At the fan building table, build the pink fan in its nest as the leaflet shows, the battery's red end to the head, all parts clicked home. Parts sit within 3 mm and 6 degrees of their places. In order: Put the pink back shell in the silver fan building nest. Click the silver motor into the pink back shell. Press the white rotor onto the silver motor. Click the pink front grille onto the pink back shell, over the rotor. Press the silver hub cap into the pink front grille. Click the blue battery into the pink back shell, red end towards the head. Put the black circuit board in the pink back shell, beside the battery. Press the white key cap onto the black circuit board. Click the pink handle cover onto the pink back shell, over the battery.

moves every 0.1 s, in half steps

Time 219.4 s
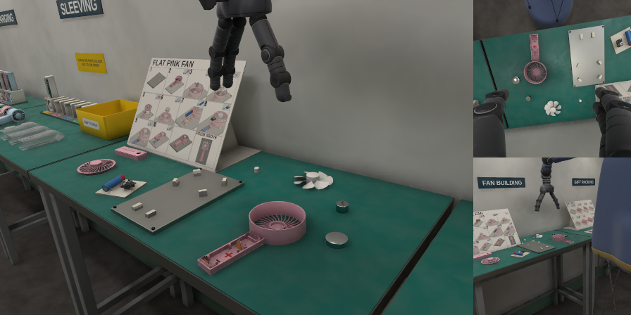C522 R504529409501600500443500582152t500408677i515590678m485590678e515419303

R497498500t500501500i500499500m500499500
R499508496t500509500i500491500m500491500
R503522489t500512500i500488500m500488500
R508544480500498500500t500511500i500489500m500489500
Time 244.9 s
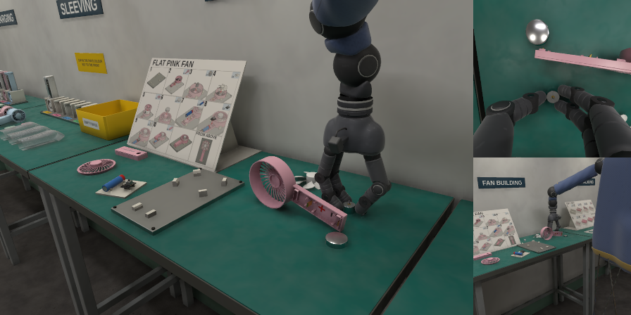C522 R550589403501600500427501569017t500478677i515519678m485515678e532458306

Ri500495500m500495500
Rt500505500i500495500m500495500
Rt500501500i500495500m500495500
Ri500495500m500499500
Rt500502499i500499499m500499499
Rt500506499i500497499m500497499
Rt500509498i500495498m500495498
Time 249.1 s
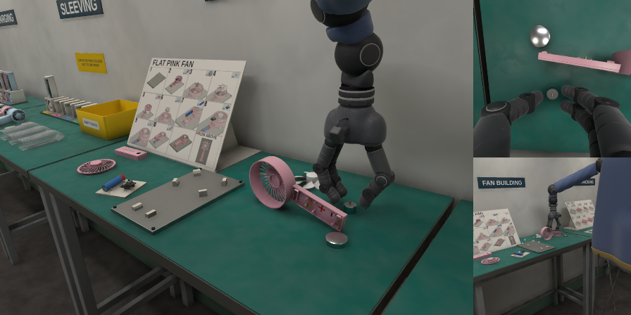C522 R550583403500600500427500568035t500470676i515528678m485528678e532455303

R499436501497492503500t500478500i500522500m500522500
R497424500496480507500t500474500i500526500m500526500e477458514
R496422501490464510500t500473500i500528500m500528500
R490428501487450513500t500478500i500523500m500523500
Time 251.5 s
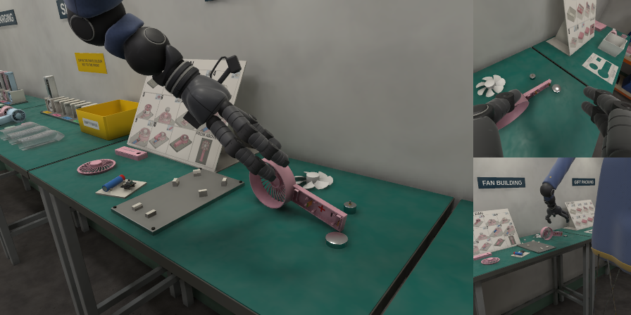C522 R510556391575565488495488401115t500430676i515568678m485568678e467411345

R456518499500442480500e502520516
R459524505501442479500e516540524
R463530512505442477500e530560529
R469534520508442477500e534576536
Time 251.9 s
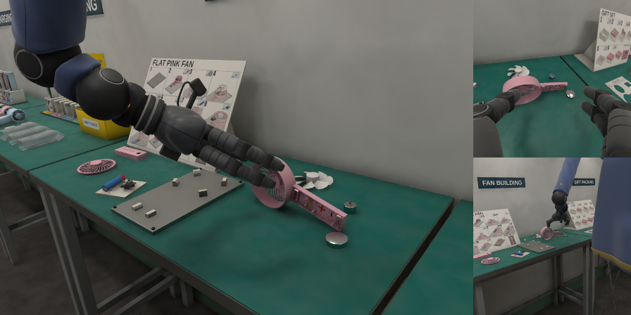C522 R502561394582553523535487407115t500430676i515568678m485568678e470418349

R475542528511444480500e530584541
R480548534513446482500e522584544
R492552542510458487500e517580537
R503550548506476491500e519568527
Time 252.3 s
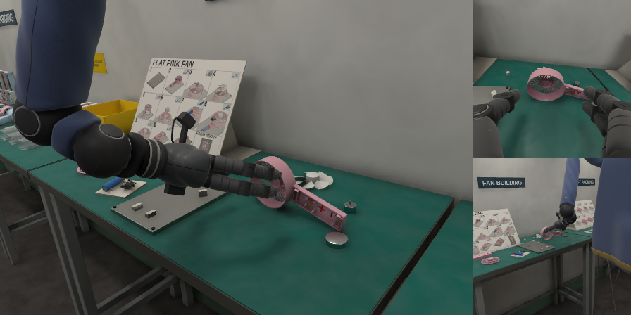C522 R499571402574542553563488423115t500430676i515568678m485568678e474434357

R514536539504490496500
R519520524
R514506511
R510500504
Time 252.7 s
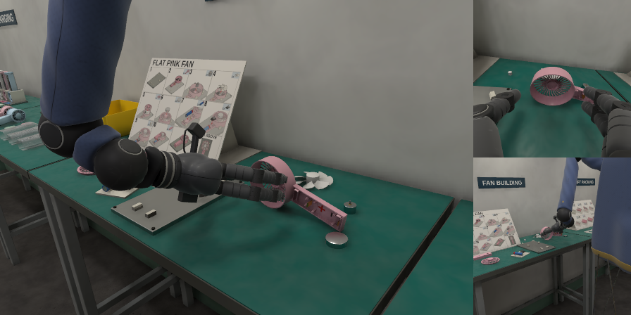C522 R502575407573540556564488424115t500430676i515568678m485568678e478440358

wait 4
R497498500
hold
hold
R507506507501498499500t500503500i500499500m500498500
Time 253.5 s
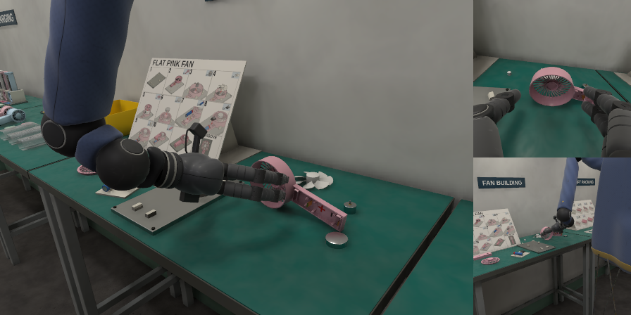C522 R502576407573540555564488424115t500430676i515568678m485568678e478440358

R514512514t500507500i500497500m500496500
R520514520500498497500t500503500i500499500m500499500
R521512521t500505501i500497501m500497501
R521512518t500498500i500499500m500500501e542516480
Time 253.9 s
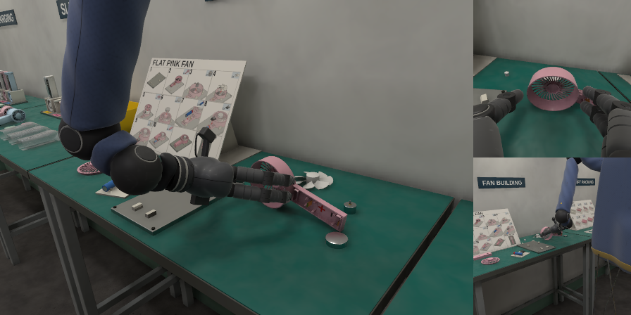C522 R506578411573539556565487425109t500435676i515566678m485566678e482443357

R519508515m500499500e551518474
R510504507
hold
Rm500501500
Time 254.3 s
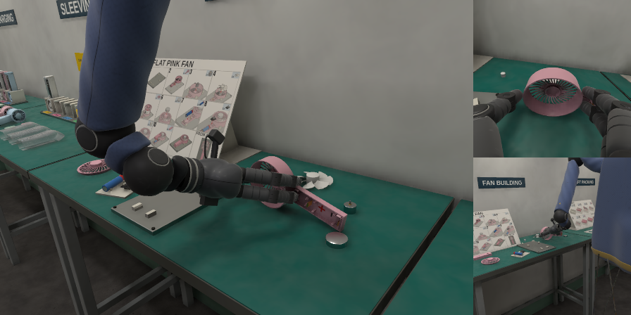C522 R510580413573539556565487425109t500433677i515565678m485565678e487446355

Rt500504500i500497500m500496500
Rt500505500i500490500m500495500
hold
Rt500503500i500496500m500495500
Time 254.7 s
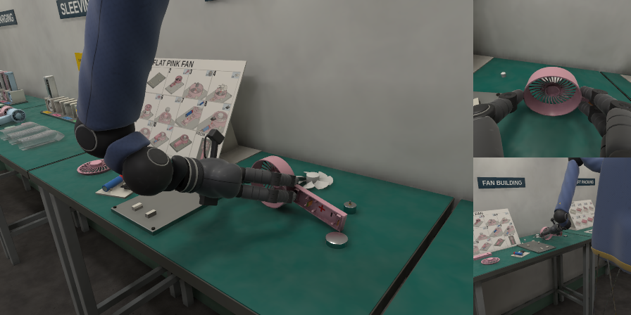C522 R509580413573539557565487425101t500437676i515559678m485561678e487446354

Rt500498500i500501500m500495500
Rt500499500i500499500m500499500
Rt500503500i500496500m500498500
Rt500508501i500493500m500495500
Rt500509501i500493500m500494500
Rt500510500i500491500m500491500
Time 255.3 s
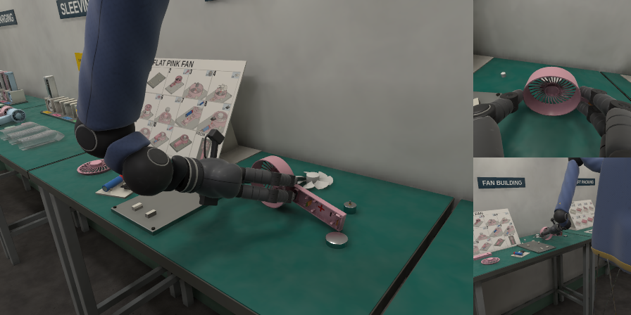C522 R509580413573539557565487425099t500437677i515558678m485558678e487446355

Rt500510500i500490500
hold
hold
R497486500
R497474500500500503500
